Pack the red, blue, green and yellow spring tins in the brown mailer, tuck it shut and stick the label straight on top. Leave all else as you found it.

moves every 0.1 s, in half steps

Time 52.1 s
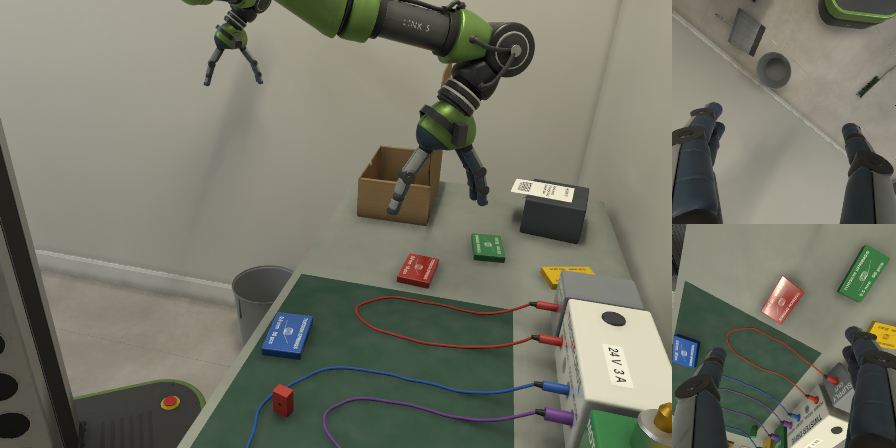C527 R541588445500600500594500534126t500425646i512574647m488574647e477503436 L426588646500600500406500466126t500575645i512426647m488426647e401511579

R497498497t500501500i500499500m500499500 L499498496t500499500i500501500m500501500
R502500499503502497500t500509500i500491500m500491500 L499498492499506498500t500491500i500509500m500509500
R506502500506508489500t500512500i500488500m500488500 L501500480499516496500t500488500i500512500m500512500
R513504501511514483500t500511499i500489499m500489499 L505500464498536494500t500489500i500511500m500511500
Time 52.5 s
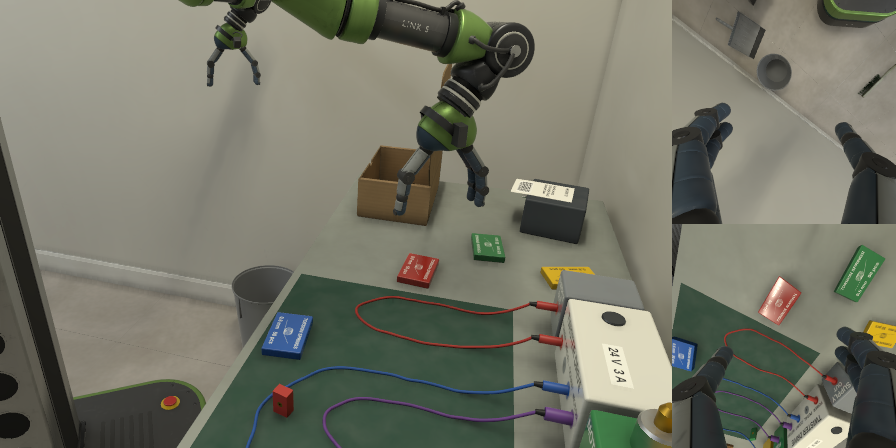C527 R542589445503600502595497532111t500435646i512563647m488563647e477503436 L426588645501600499405501470111t500565646i512436647m488436647e401512577

R518504502513518478500t500510499i500490499m500490499 L511500444495554491500t500489500i500511500m500511500
R516502502518524474500t500511500i500489500m500489500 L512498427494572490500t500489500i500511500m500511500
R513500501522530472500t500512500i500488500m500488500 L514496415494582490500t500489500i500511500m500511500
R505494502525536471500t500512500i500488500m500488500 L513496407496588489500t500489500i500511500m500511500
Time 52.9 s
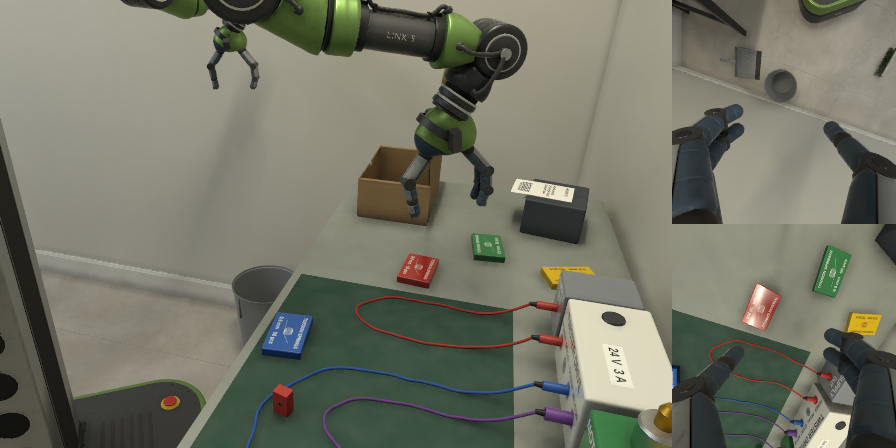C527 R545589446517598510597481518084t500449645i512550647m488550647e470510432 L429588634505600495401506508085t500552646i512449647m488449647e397520565

R497486503530540471500t500512500i500488500m500488500 L515494404496590489500t500498500i500500499m500500499
R486478503530542473500t500512500i500489500m500489500 L512494403496590491500t500493500i500506500m500506500
R475472503533544474500t500507500i500494500m500494500 L512492403497590493500t500497500i500504500m500504500
R465466503533544479500t500503500i500497500m500497500 L510492404497592493500t500496499i500505500m500505500
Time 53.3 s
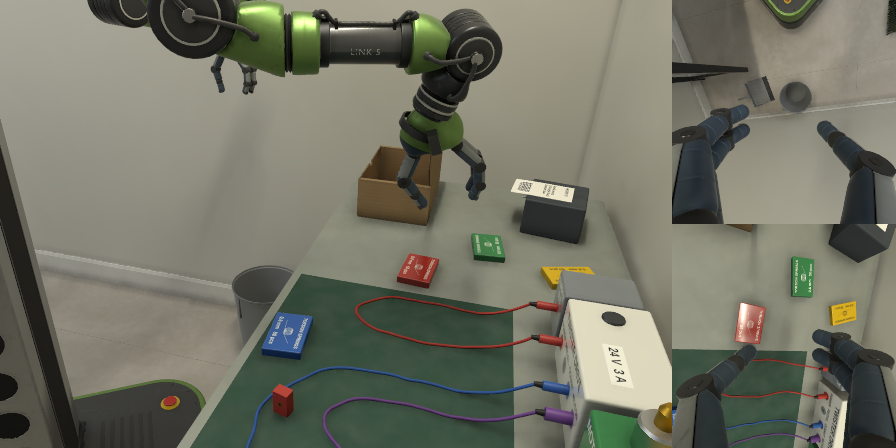C527 R544586447535592519594467491061t500461645i512539647m488539647e457519428 L431587618507599490417511555073t500546646i512455647m488455647e389528549

R453460505536544482500t500507499i500495499m500495499 L511490406499592492500t500494499i500505500m500505500
R443454507535542486500t500516497i500488498m500488498 L511490406499592492500t500484498i500512499m500512499
R433450509537540490500t500505500i500496500m500496500 L511490406502592493500t500495500i500504500m500504500
R424446510536540493500t500495501i500503501m500503501 L511490406502590493500t500504501i500498500m500498500
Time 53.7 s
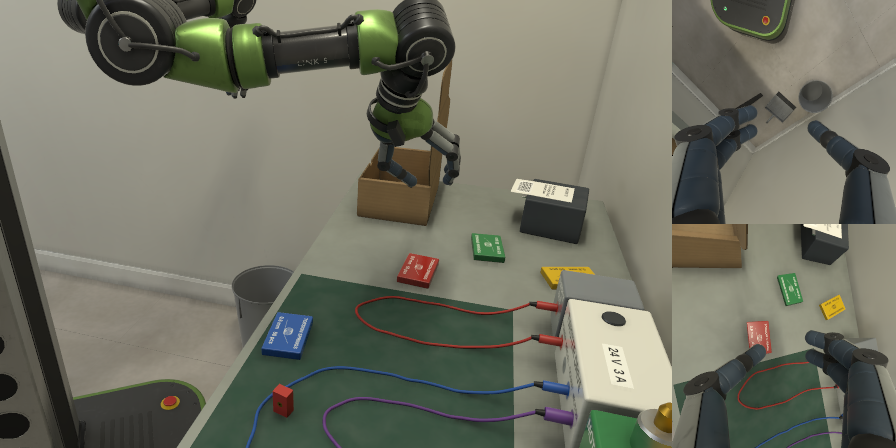C527 R535578448547584527586464463045t500470644i512532646m488532646e440527425 L433586603504599487455514588056t500536645i512462646m488462646e380531535

R416444511537538496500 L509490407504590494500
R413442512536536499500 L508490405504590494500
R413438512537534501500i500501500m500501500 L508490405504592494500
R414436512536534503500 L508490405507592495500i500499500m500499500
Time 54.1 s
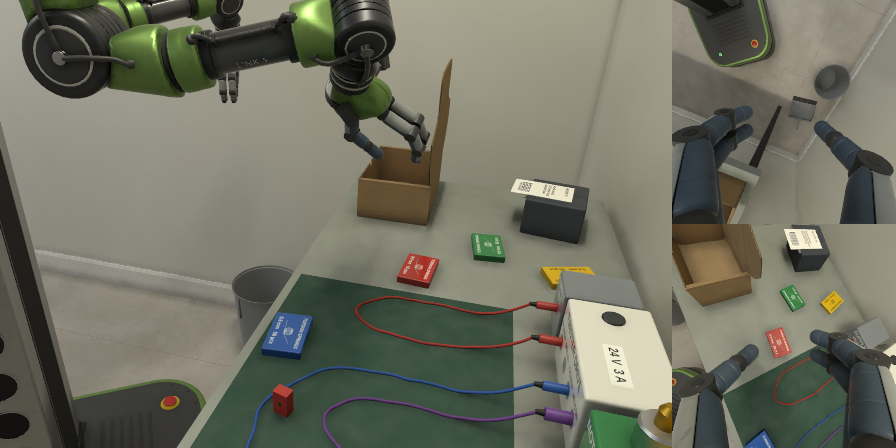C527 R522569450553578532575473440056t500463645i512536647m488536647e422531423 L435585588500599488504512599067t500543646i512458646m488458646e369532524

R418434510536532503500 L508490405507592495500
R422434509534530504500 L508490403509590495500
R428432508532528505500 L507488401508590493500
R436438506528524506500 L506488405510586492500
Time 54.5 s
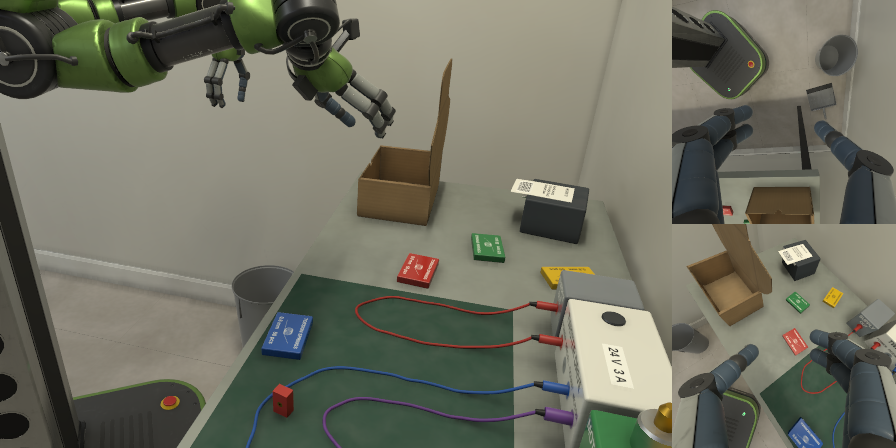C527 R510558452557573537564488424056t500463645i512536647m488536647e406532424 L437583573497600494552507585068t500543646i512458646m488458646e357530517

R445446506526518505500 L505488412510580492500
R456456504519514505500 L504490428508566493500
R465464503515510505500 L503494445506550493500
R475474503510506503500 L502496465503530497500
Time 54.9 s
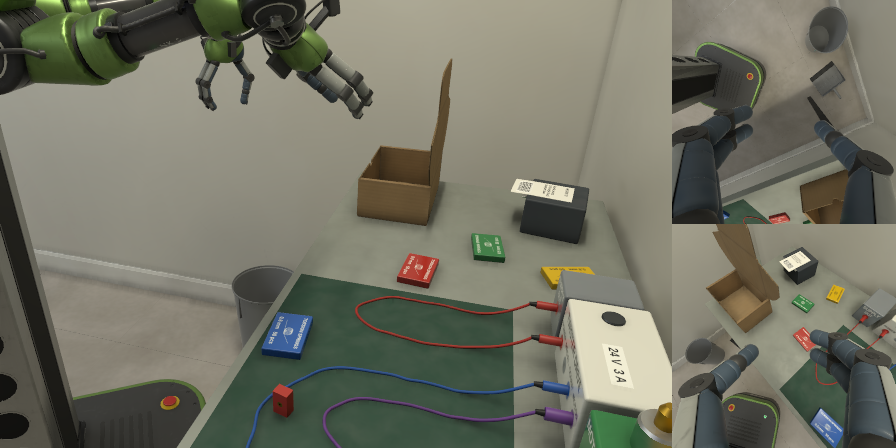C527 R503551452558571540558498419056t500463645i512536647m488536647e398531425 L438582562499600500579501561068t500543646i512458646m488458646e346527515

R485486501 L500498483501516497500
hold
L499500498
hold
hold
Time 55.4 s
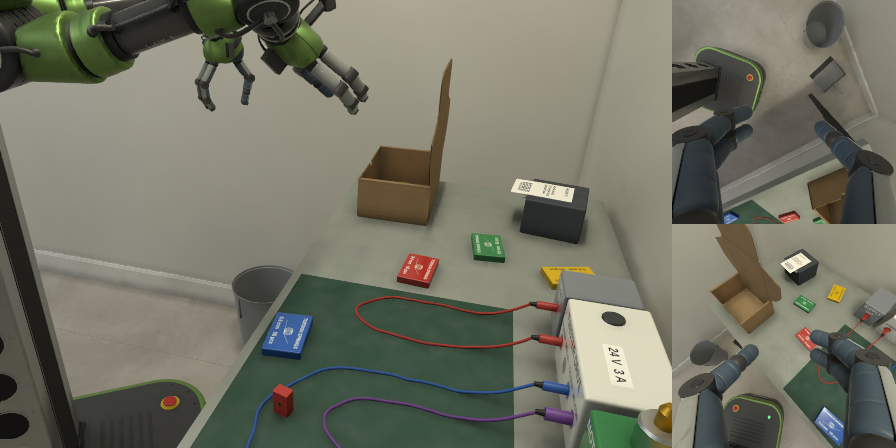C527 R502550453558571540558499418056t500463645i512536647m488536647e396531425 L438581560500600500582500558068t500543646i512458646m488458646e345527515

hold
hold
R496498500
L497498499
hold
hold
L497500499
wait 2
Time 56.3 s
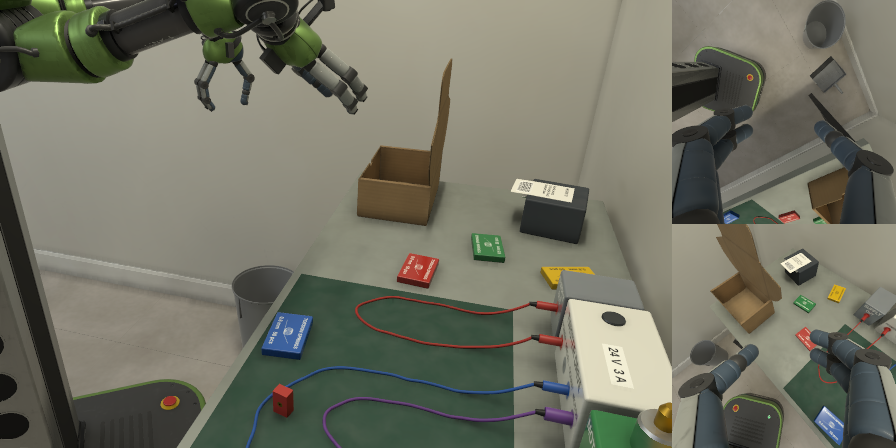C527 R502550453558571540558499418056t500463645i512536647m488536647e396531425 L438581560500600500582500558068t500543646i512458646m488458646e344527515

B500500499
B502500494
B504500485
B507501475
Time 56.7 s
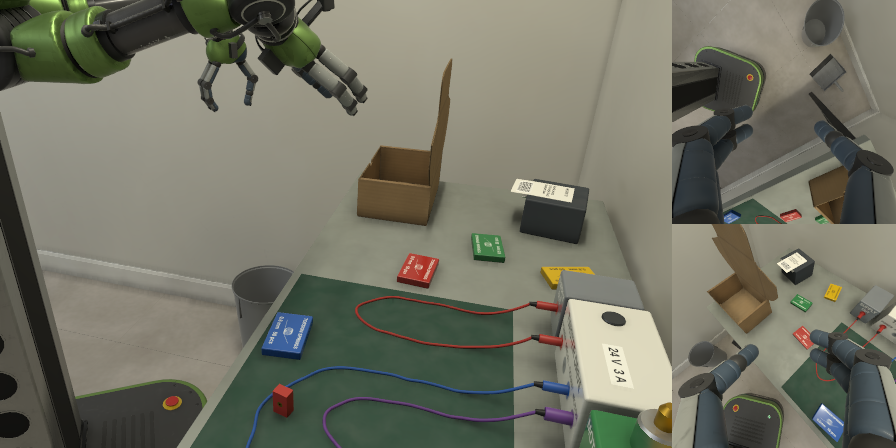C527 R502550449559571539555499417056t500463645i512536647m488536647e396531425 L441581559500600500583500555068t500543646i512458646m488458646e346527516

B510501465
B513501456
B515500447
B517500439
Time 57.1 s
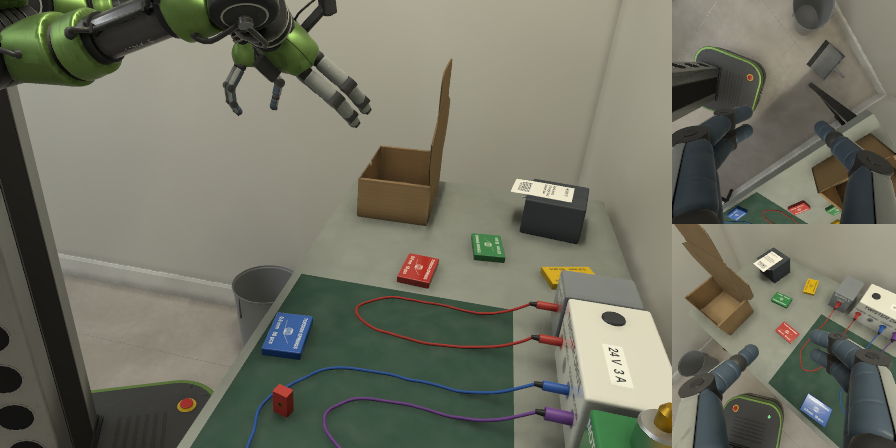C527 R503550437563571532545499411056t500463645i512536647m488536647e395531425 L455581552500600500589500546068t500543646i512458646m488458646e357527520

B520500432
B521501426
R499500498 B522500422
B523500419
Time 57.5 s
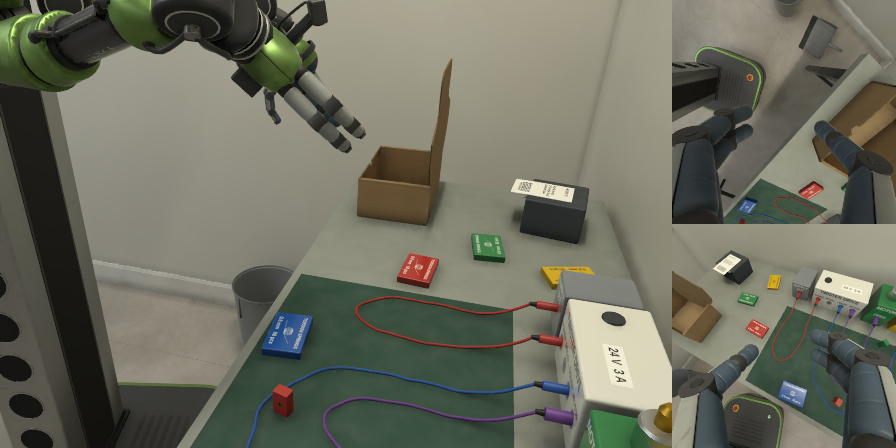C527 R501550409569571516523499403056t500463645i512536647m488536647e393531424 L482581533500600500597500523068t500543646i512458646m488458646e376527525

B524500417
B524500416
B523500417
B523500419
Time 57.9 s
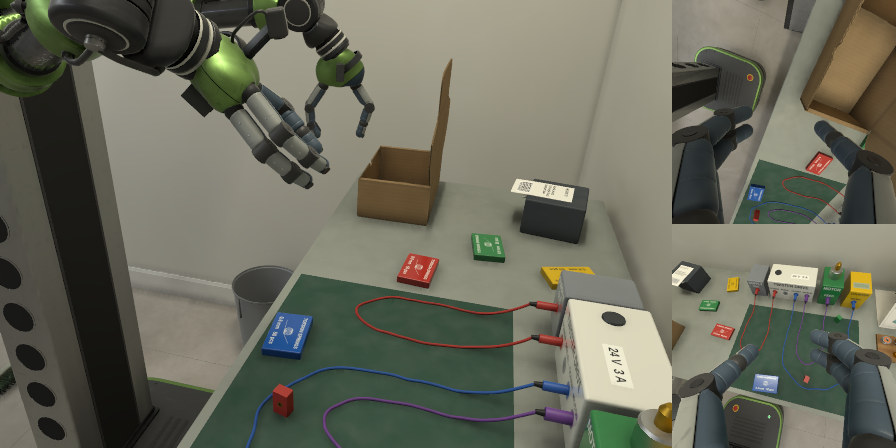C527 R493550383571571499499499400056t500463645i512536647m488536647e391531423 L504581508500600500600500499068t500543646i512458646m488458646e399527526

B522500422
B521501427
B519501433
B517501440
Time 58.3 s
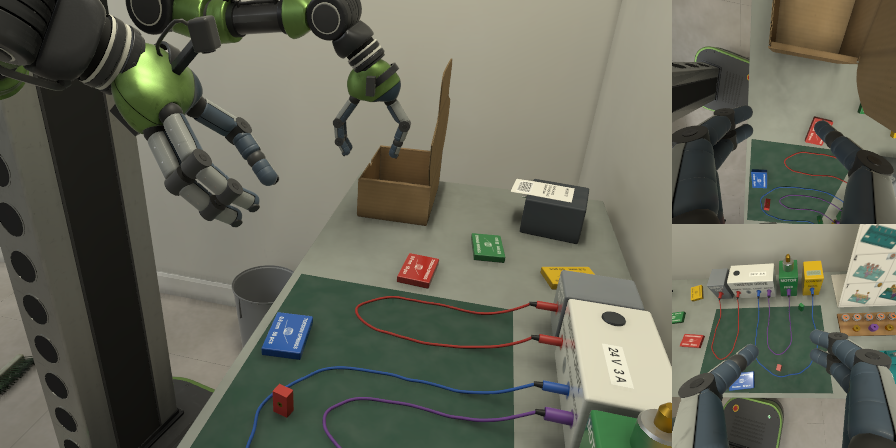C527 R481550363569571484478500402056t500463645i512536647m488536647e390531423 L517581482500600500598500478068t500543646i512458646m488458646e419527522

B515500447
B512500456
B510500466
B507501476
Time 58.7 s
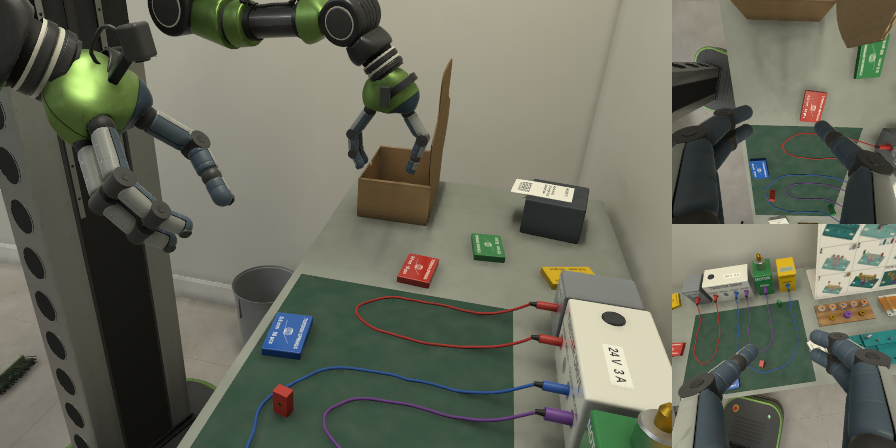C527 R471550352567571476467500406056t500463645i512536647m488536647e388531423 L522581467500600500594500467068t500543646i512458646m488458646e431527517

B504501485
hold
hold
hold
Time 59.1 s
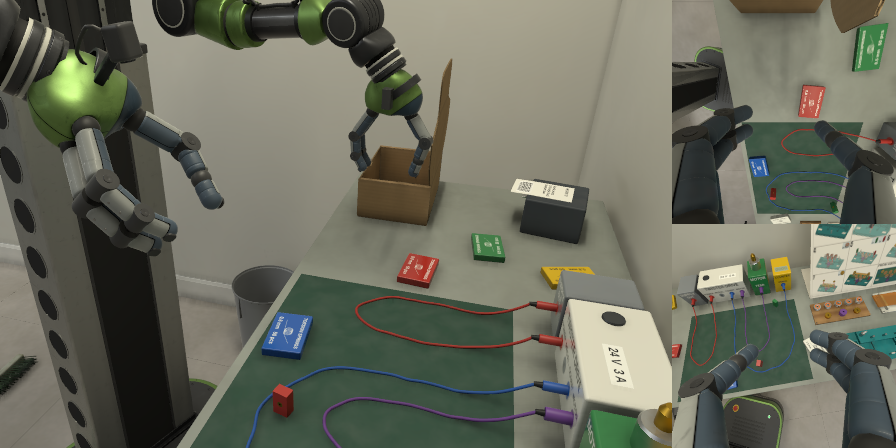C527 R470550351566571475465499406056t500463645i512536647m488536647e388531423 L523581465500600500594500465068t500543646i512458646m488458646e433527516

hold
hold
hold
R500506500e500506500 L500506500e500506500
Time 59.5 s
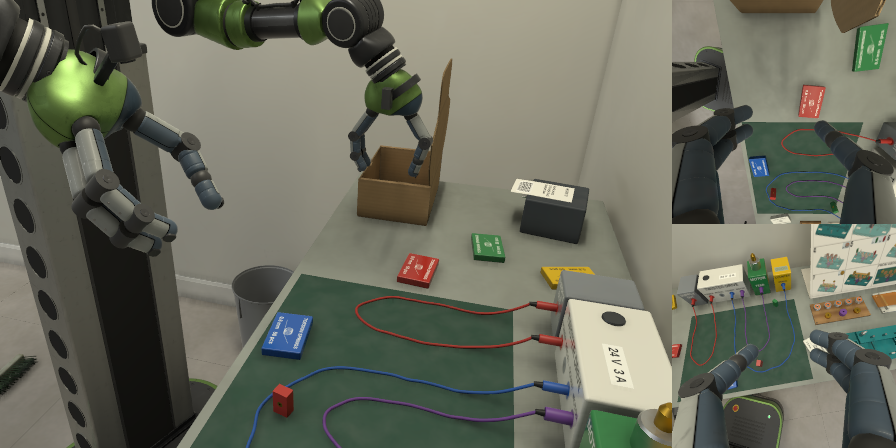C527 R470550351566571475465499406056t500463645i512536647m488536647e388531423 L523581465500600500594500465068t500543646i512458646m488458646e433527516

R499518503e500520500 L498520501e500520500
R499538503e500538500 L499538503e500538500
R499556503e499550503 L499554503e500550500
R498566501e499556503 L498566501e500556500
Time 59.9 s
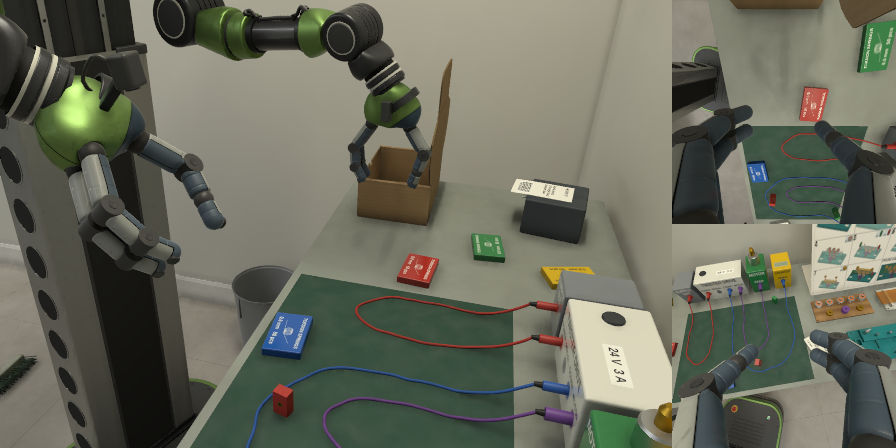C527 R470556351566571475465499406056t500463645i512536647m488536647e388535423 L523588465500600500594500465068t500543646i512458646m488458646e433531516

R498566501e499556503 L498566501e500556500
R498560501e500556500 L498560501e500556500
R498556501e500556500 L498554501e500556500
R498554501e500556500 L498554501e500556500
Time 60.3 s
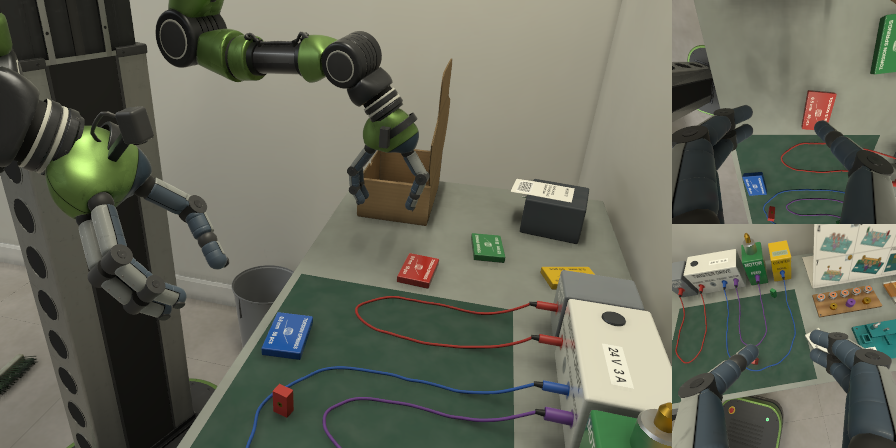C527 R470566351566571475465499406056t500463645i512536647m488536647e388544423 L523598465500600500594500465068t500543646i512458646m488458646e433540516

R498554501e500556500 L498554501e500556500
R498548501e501556497 L498548501e500556500
R498534501e501550497 L501534502e500548500
hold
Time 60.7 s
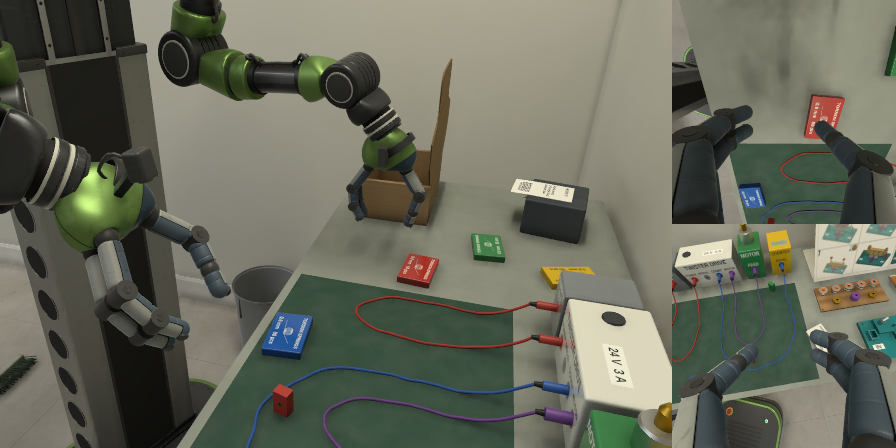C527 R470574351566571475465499406056t500463645i512536647m488536647e388553423 L523605465500600500594500465068t500543646i512458646m488458646e433549516

hold
L498502501
hold
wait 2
L516506487
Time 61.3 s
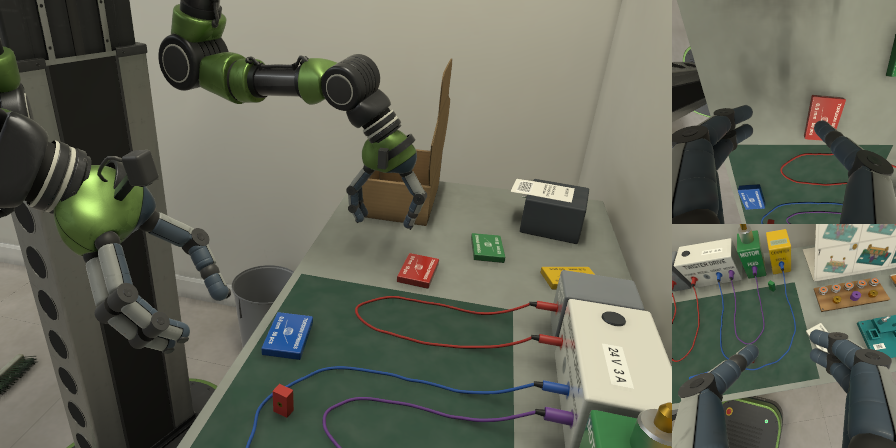C527 R470574351566571475465499406056t500463645i512536647m488536647e388555423 L523605465500600500594500465068t500543646i512458646m488458646e433551516

L535514474
L559524454
L572532442
L570530443
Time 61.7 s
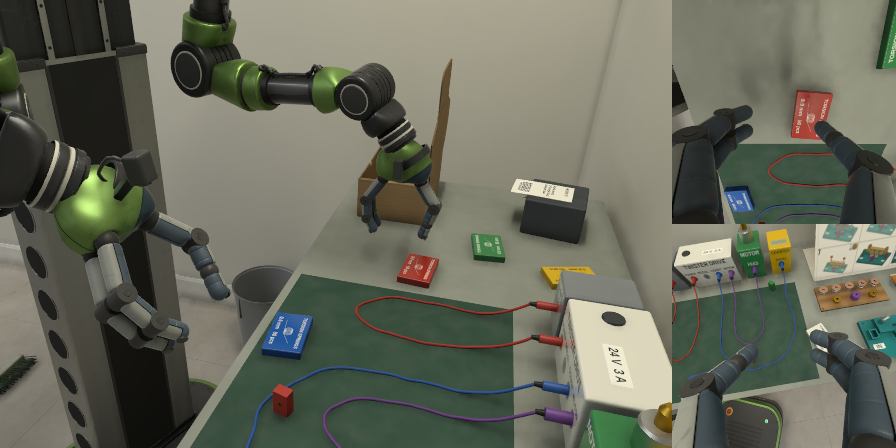C527 R470574351566571475465499406056t500463645i512536647m488536647e388555423 L529608460500600500594500465068t500543646i512458646m488458646e441553511

L556524455
L535514474
hold
hold
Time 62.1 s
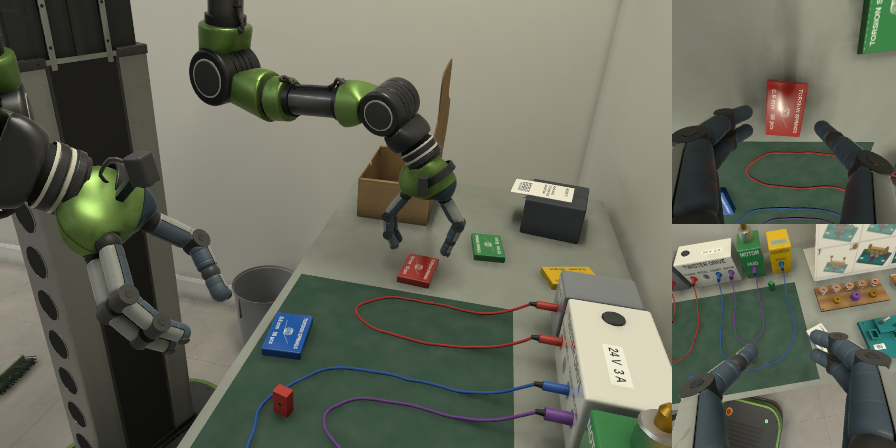C527 R470574351566571475465499406056t500463645i512536647m488536647e388555423 L538612453499600500594500465068t500543646i512458646m488458646e449555507

hold
hold
hold
L498512501
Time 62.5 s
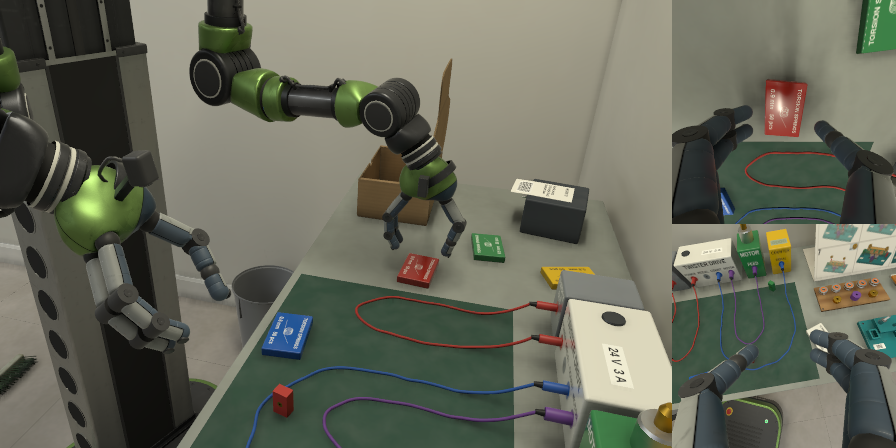C527 R470574351566571475465499406056t500463645i512536647m488536647e388555423 L538612453500600500594500465068t500543646i512458646m488458646e449555506

L497528499
L497544499
L497550499
L498548501
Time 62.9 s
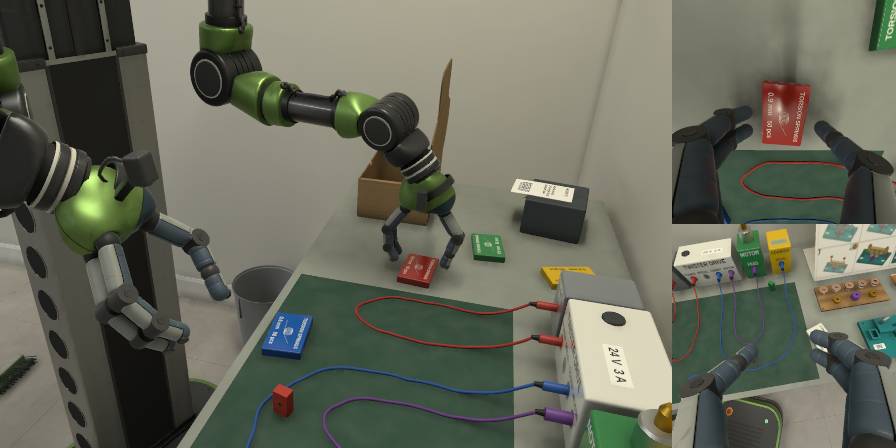C527 R470574351566571475465499406056t500463645i512536647m488536647e388555423 L538619453500600500594500465068t500543646i512458646m488458646e450555506

L496542501
hold
L496514501
L498504501
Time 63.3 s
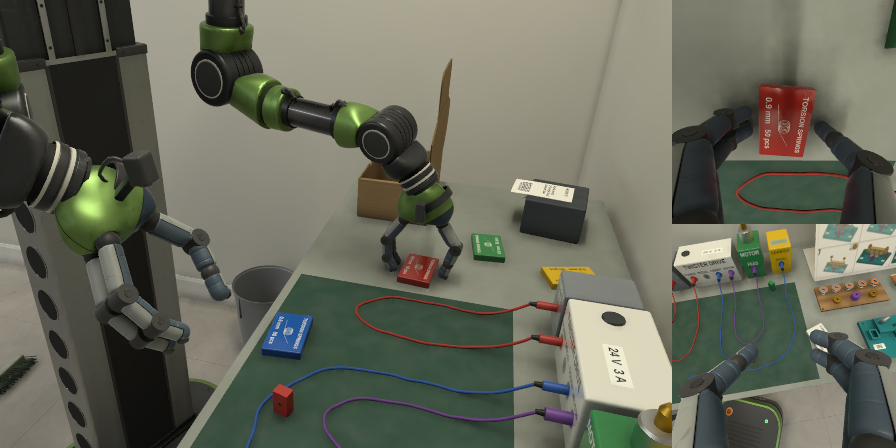C527 R470574351566571475465499406056t500463645i512536647m488536647e388555423 L538623453500600500594500465068t500543646i512458646m488458646e450555506

hold
Lt500501499
hold
Lt500492500i500509500m500508500
Lt500488500i500512500m500512500
Lt500488500i500512500m500512500
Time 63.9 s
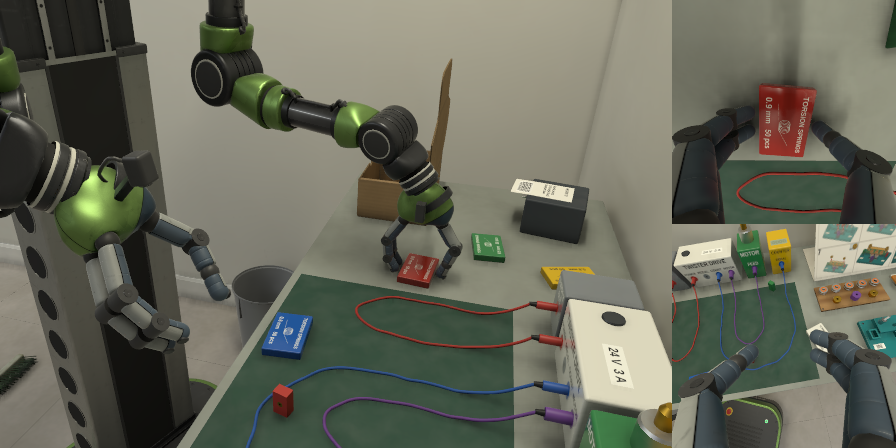C527 R470574351566571475465499406056t500463645i512536647m488536647e388555423 L538623453500600500594500465057t500538645i512463646m488463646e450555506

Lt500495500i500503500m500503500
Lt500486497i500510498m500510498
Lt500477493i500517496m500517496
Lt500475492i500520496m500520496
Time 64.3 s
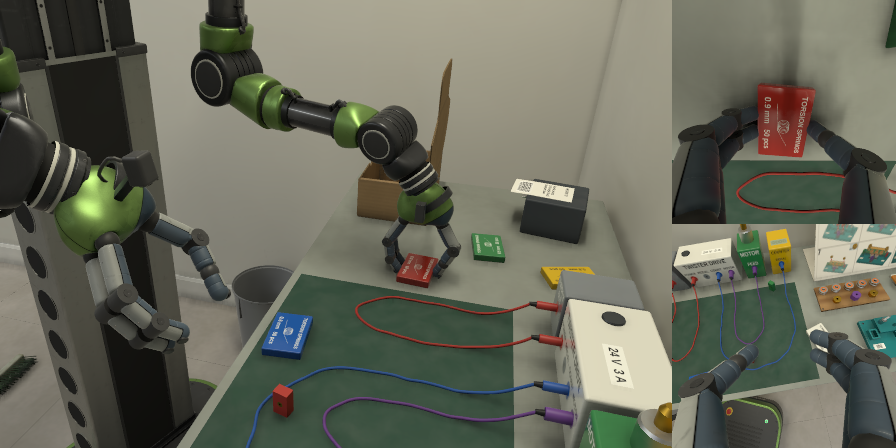C527 R470574351566571475465499406056t500463645i512536647m488536647e388555423 L538623453500600500594500465049t500532645i512466646m488466646e450555506

Lt500474492i500522495m500522495
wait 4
L499490503
L499468503
L493434509497494497500
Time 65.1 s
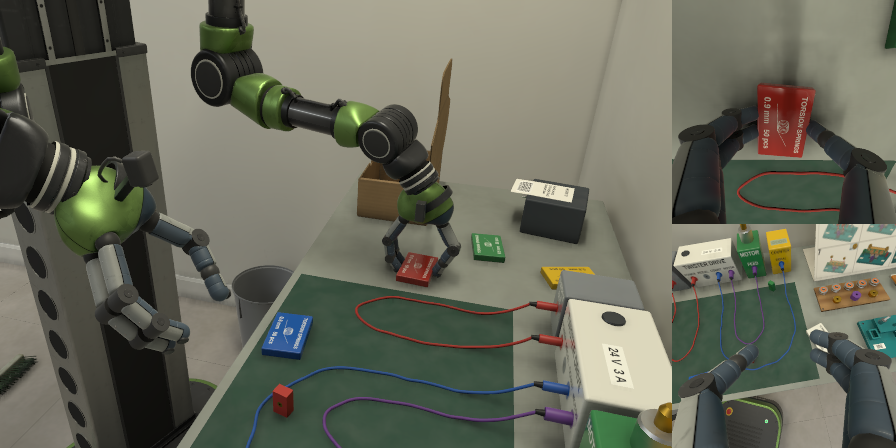C527 R470574351566571475465499406056t500463645i512536647m488536647e388555423 L538622453499600500594500465048t500532645i512466646m488466646e450555506

L482402524492486495500
L460390547492478495500
L436396574499472498500
L425410595514466508500
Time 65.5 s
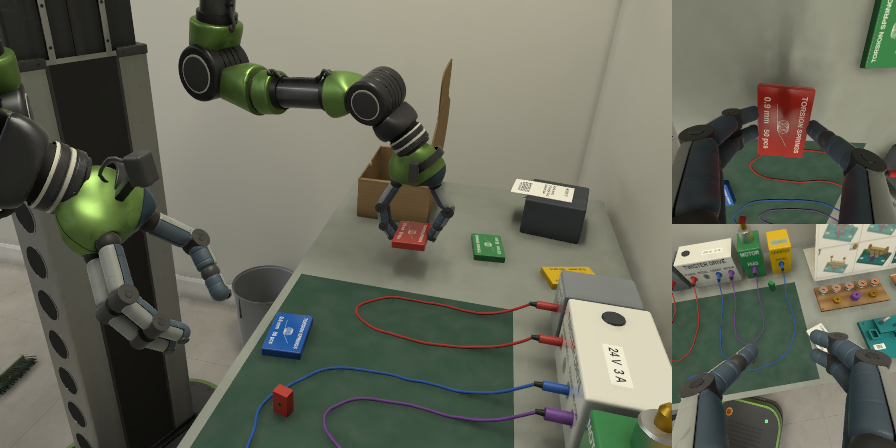C527 R470574351566571475465499406056t500463645i512536647m488536647e388555423 L533606458502600496597497474048t500532645i512466646m488466646e442554511

L427418610528460517500
L440424617533450526500
L458432619533438530500
L481446617526426529500
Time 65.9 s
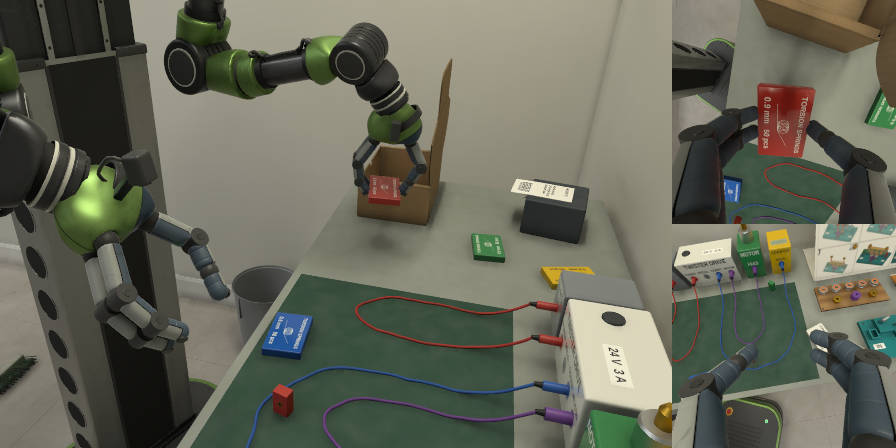C527 R470574351566571475465499406056t500463645i512536647m488536647e388555423 L522594477491599510600509500048t500532645i512466646m488466646e436552513

L502464611519418521500
L517484605513414510500
L526502601512412498500
L529514598514414486500
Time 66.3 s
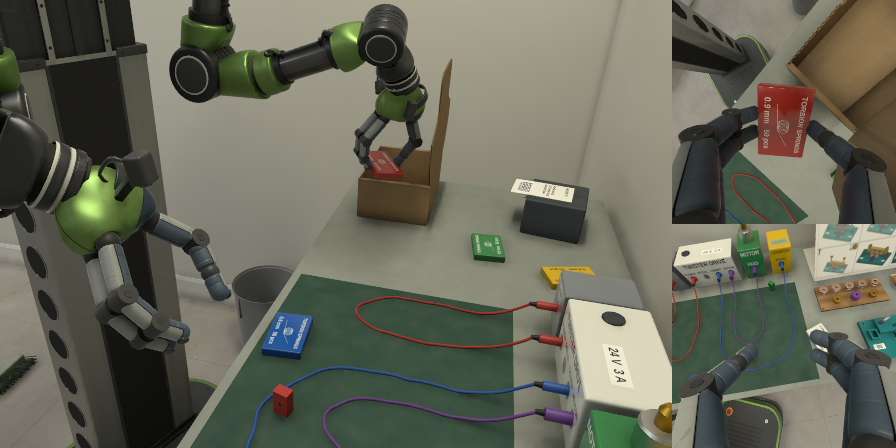C527 R470574351566571475465499406056t500463645i512536647m488536647e388555423 L523590493478597510588516544048t500532645i512466646m488466646e440554506

L526520595521416477500
L521518593527420470500
L516512590535426463500
L519508593531430462500
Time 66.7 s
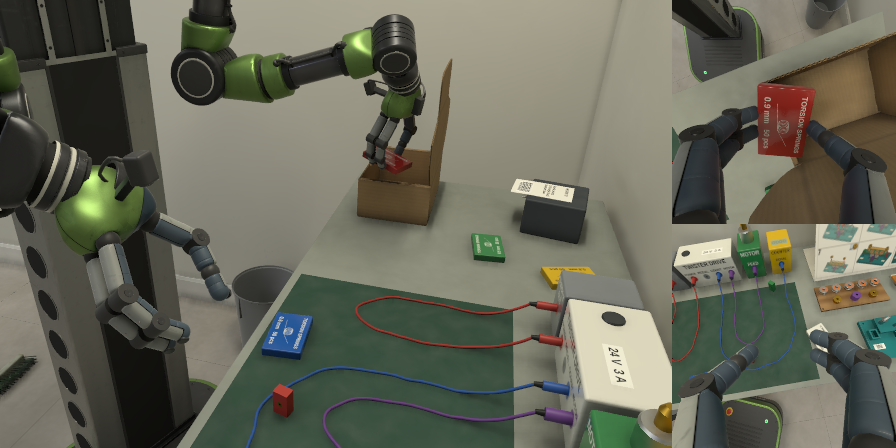C527 R470574351566571475465499406056t500463645i512536647m488536647e388555423 L527593508487598513561498579048t500532645i512466646m488466646e441554504

L526506601517434468500
L537508601495444476500
L542512593476460483500
L540512575470476490500
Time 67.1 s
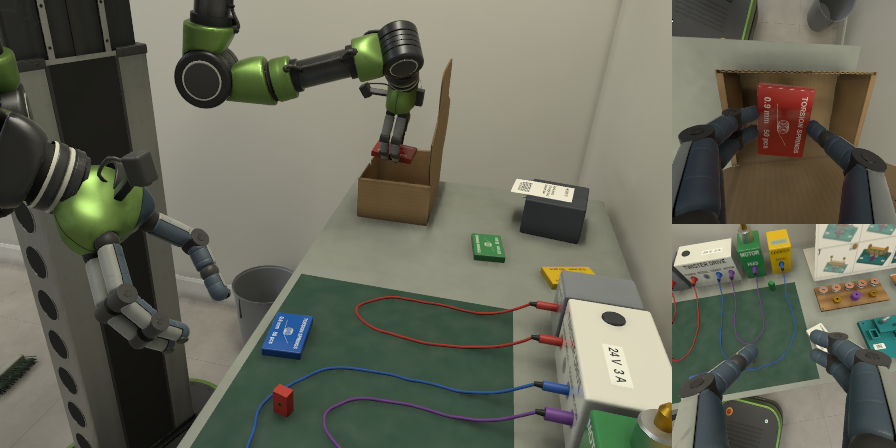C527 R470574351566571475465499406056t500463645i512536647m488536647e388555423 L532594523497599513531489594048t500532645i512466646m488466646e444555500

L532508554474490493500
L519502533483496494500
R498498501
hold
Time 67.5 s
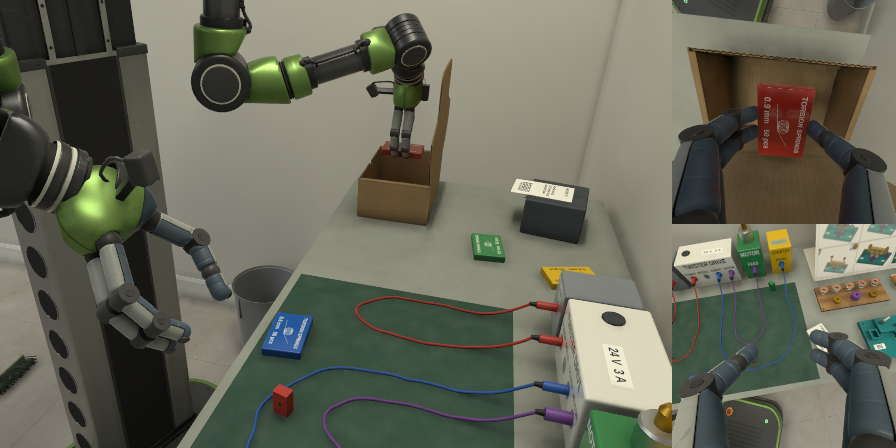C527 R470574351566571475465499406056t500463645i512536647m488536647e388555423 L537595530500600500526500596048t500532645i512466646m488466646e448555498

L499498503
hold
hold
L497524499
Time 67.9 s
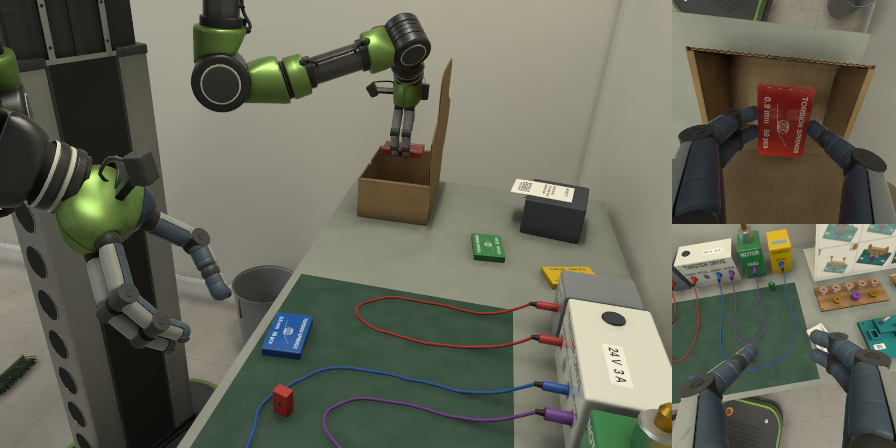C527 R470574351566571475465499406056t500463645i512536647m488536647e388555423 L537595530500600500526500596048t500532645i512466646m488466646e448555498

L497548499
L497578497
L497596497
L496604495
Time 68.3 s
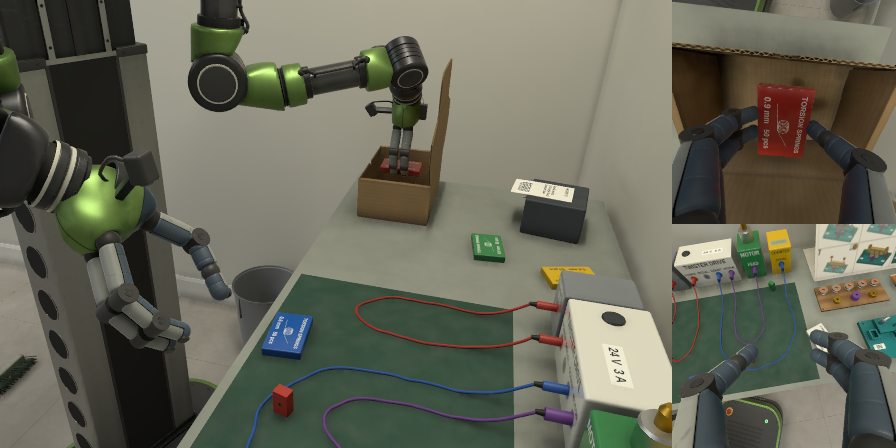C527 R470574351566571475465499406056t500463645i512536647m488536647e388555423 L536608530500600500526500596048t500532645i512466646m488466646e447555498

L496602495
L497584497
L497562499
L498536501
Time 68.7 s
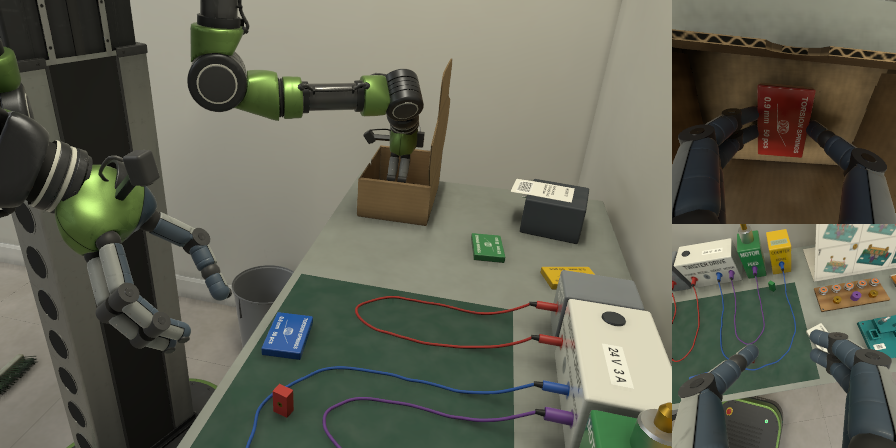C527 R470574351566571475465499406056t500463645i512536647m488536647e388555423 L536621529500600500526500596048t500532645i512466646m488466646e447555498

hold
hold
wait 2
Lt500487497i500511498m500511498
Lt500499500i500501500m500501500
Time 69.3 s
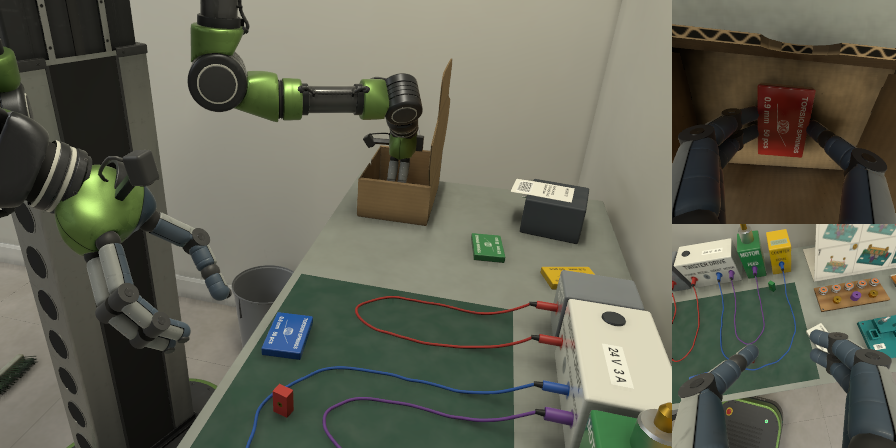C527 R470574351566571475465499406056t500463645i512536647m488536647e388555423 L536622529500600500526500596049t500533645i512466646m488466646e447555498

Lt500501500i500499500m500499500
Lt500502500i500497500m500497500
Lt500503500i500496500m500496500
Lt500508500i500492500m500492500
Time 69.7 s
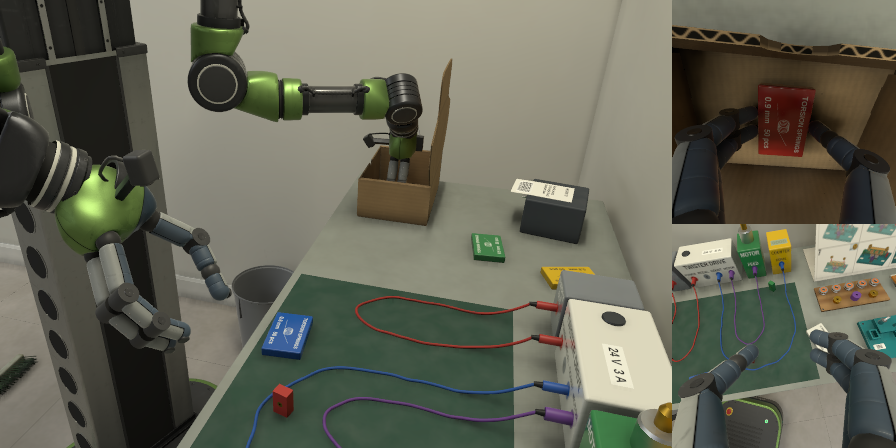C527 R470574351566571475465499406056t500463645i512536647m488536647e388555423 L536622529500600500526500596056t500536645i512463646m488463646e447555498

Li500492500m500492500
Li500492500m500492500
hold
Lt500501501i500498501m500496501
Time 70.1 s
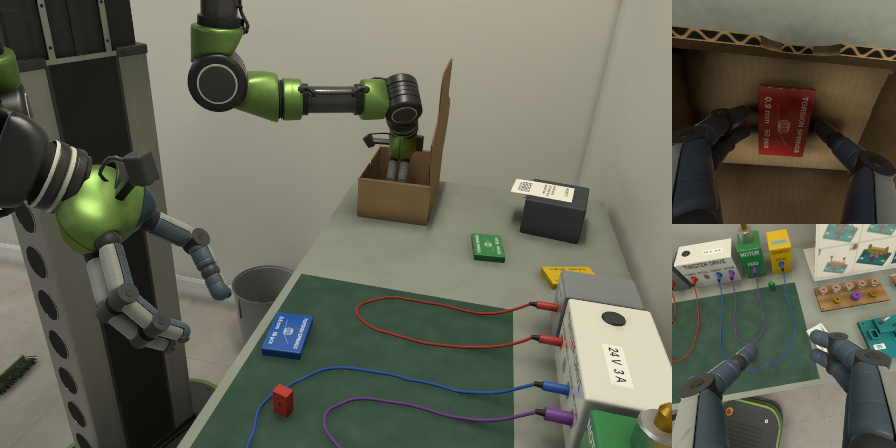C527 R470574351566571475465499406056t500463645i512536647m488536647e388555423 L536622529500600500526500596070t500543645i512455646m488455646e447555498

L498488501i500500501
L498466501m500499501
L498434501i500503500m500503500
L500404500m500504500
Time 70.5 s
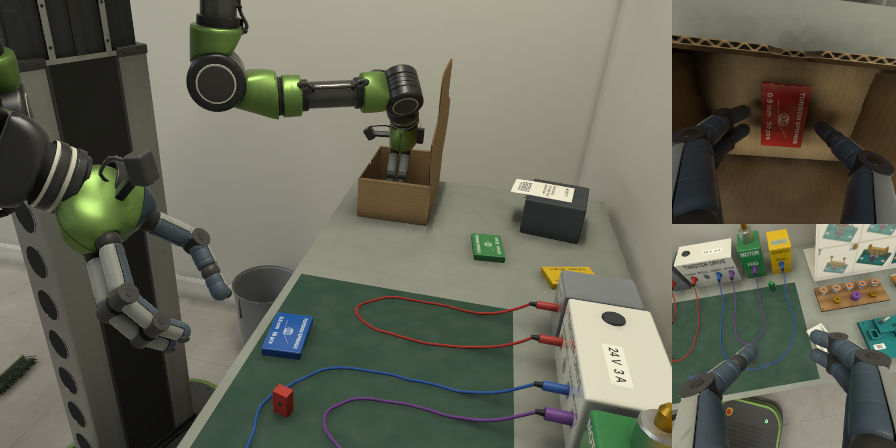C527 R470574351566571475465499406056t500463645i512536647m488536647e388555423 L536616529500600500526500596070t500543646i512456647m488455647e447555498

L496384495501500502500m500504500
L490374485503500503500
L475390456509504507500
L458426418517510511500
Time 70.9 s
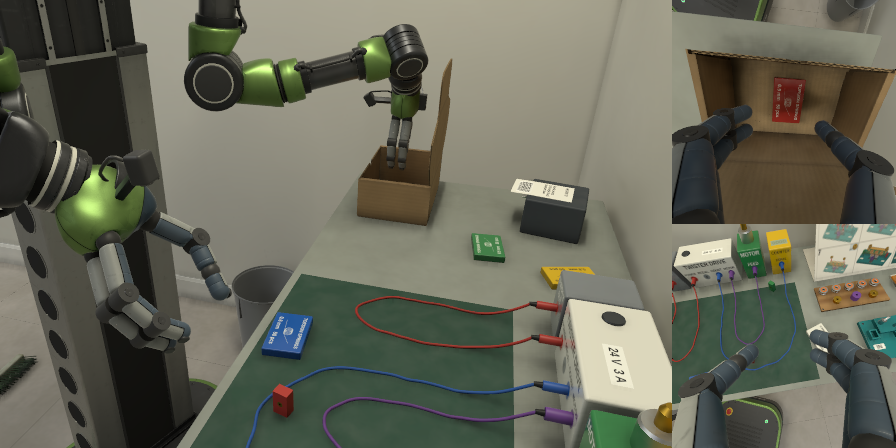C527 R470574351566571475465499406056t500463645i512536647m488536647e388555423 L534598526499600503527497596068t500543646i512457647m488458647e446555498

L446464382520520514500
L443492359519532510500
L448506349514542508500
L450514348506552504500
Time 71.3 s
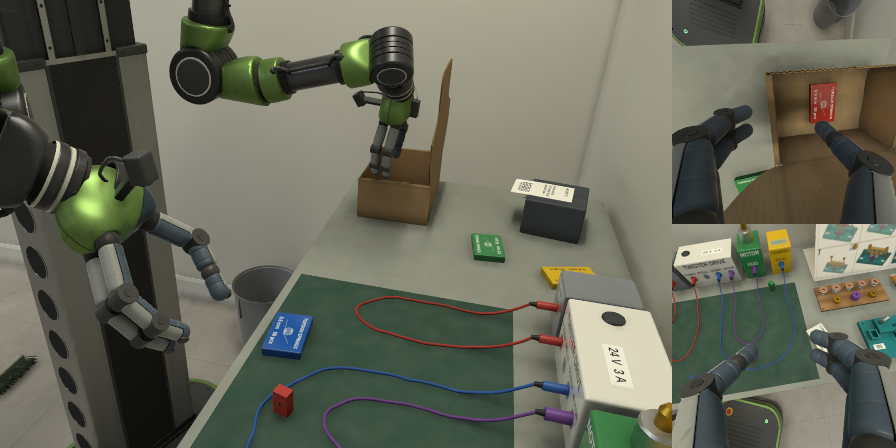C527 R470574351566571475465499406056t500463645i512536647m488536647e388555423 L526595504495599515544489589068t500543646i512457647m488458647e440554505

L450518348499558503500
L446520349493562503500
L441518351488562502500
L435518354486564503500
